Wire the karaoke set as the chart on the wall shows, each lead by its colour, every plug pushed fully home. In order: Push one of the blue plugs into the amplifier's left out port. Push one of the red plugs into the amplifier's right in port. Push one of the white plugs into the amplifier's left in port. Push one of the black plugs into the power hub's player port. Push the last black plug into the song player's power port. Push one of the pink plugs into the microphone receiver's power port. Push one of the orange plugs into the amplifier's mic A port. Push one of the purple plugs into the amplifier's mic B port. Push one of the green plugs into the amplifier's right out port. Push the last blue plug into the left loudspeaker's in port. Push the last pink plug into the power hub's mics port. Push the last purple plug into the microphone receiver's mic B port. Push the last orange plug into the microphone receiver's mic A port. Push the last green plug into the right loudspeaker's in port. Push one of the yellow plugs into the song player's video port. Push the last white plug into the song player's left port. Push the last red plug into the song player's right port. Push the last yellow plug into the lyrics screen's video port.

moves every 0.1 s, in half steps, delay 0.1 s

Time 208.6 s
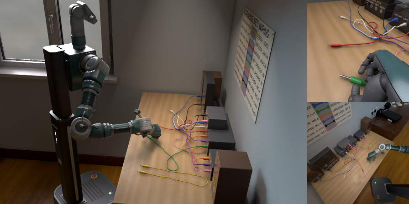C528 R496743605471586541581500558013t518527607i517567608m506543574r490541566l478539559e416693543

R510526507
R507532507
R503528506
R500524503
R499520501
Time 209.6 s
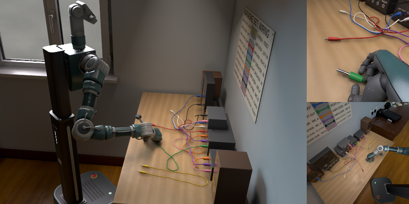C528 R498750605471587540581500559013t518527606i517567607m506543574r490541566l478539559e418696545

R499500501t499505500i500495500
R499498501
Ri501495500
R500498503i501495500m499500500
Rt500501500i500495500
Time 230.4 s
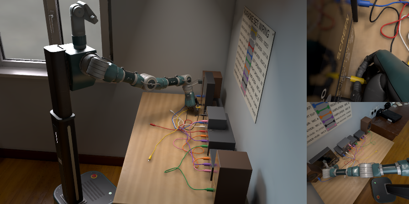C528 R580743689556578528479546414001t517535606i520556607m506545563r490543555l478542551e491679653

Rt502513493i502488492
Rt502517491i502485491
Rt503519489i503483489
Rt504520487i504481487
Rt504521486i504480486
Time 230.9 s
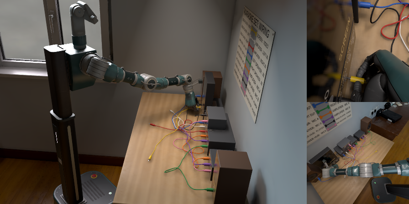C528 R580742689556578528479546414000t516535606i519556608m506545563r490543555l478542551e491679652

R500496497500500497500
R504492496t504522486
R510492495498502493500
R514492496498506490500
R510492495
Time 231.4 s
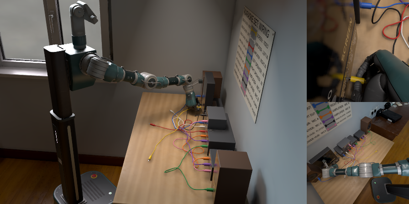C528 R582742689559576526479546414000t515536606i519556608m506545563r490543555l478542551e493674654

R507490495500502494500
hold
hold
R496492496500500497500
R484492497
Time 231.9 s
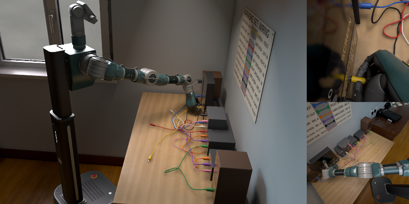C528 R582742689561575525479546414000t515536606i519556608m506545563r490543555l478542551e492675654

R484494494
R491494495t505522486i505479485
R498492496
R504492496
R510494495
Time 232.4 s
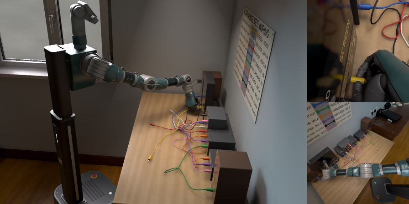C528 R582742688561575526479546414000t515536607i518556609m506545563r490543555l478542551e491679653

R511492497500502497500
hold
hold
hold
R494494497
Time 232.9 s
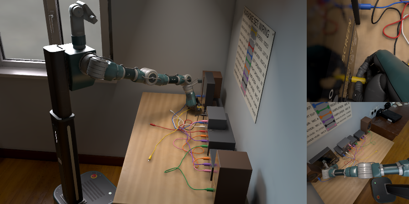C528 R583742688562575525479546414000t514536606i518556609m506545563r490543555l478542551e493671656

R484494497
hold
R491494495
R498494496
R504494496
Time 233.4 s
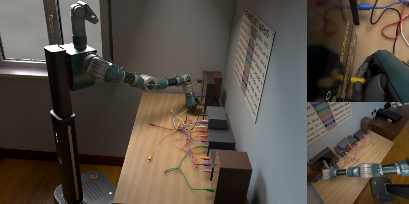C528 R582742688562575525479546414000t515535607i518556609m506545563r490543555l478542551e491680653

R508492497
R510492495
hold
hold
hold
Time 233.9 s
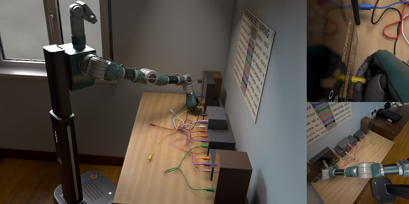C528 R583742688562575525479546414000t514536606i518556609m506545563r490543555l478542551e493672655

R505492491
R508492483 B502501502
R510492468501502499500 B503502506
R509494454501504499500 B504504510
R508492443499506499500 B505505513
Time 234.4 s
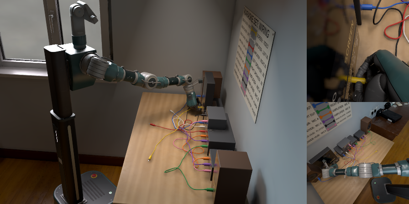C528 R584742688561575526479547414000t513536607i518556609m506545563r490543555l478542551e492680653

R509492433499508499500 B506506515
R510494426500508497500i505478483 B507507517
R511494419501508499500 B508508519
R511494413500510500500 B508508520
R511494413499510499500 B508508520
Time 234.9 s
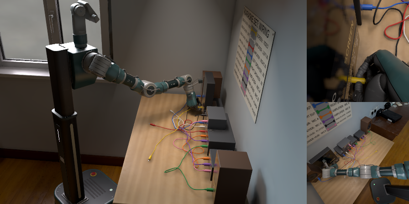C528 R584741688561575525479546414000t514536607i519555609m506545563r490543555l478542551e491691653

R511494413500510497500 B508508520
R511494416500508497500 B508507519
R510492423500508500500 B507507517
R509492430500508500500 B506506515
R510492439499508499500 B505505513
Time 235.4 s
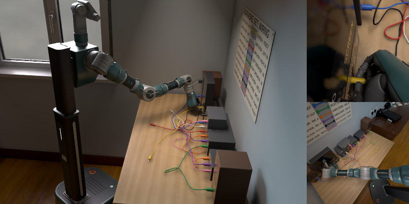C528 R584741688561575525479547414000t513535607i519555609m506545563r490543555l478542551e490698653

R506494449499506499500t507523485 B505504511
R505494461 B503503508
R504494474 B502502504
R502494486501502499500
hold
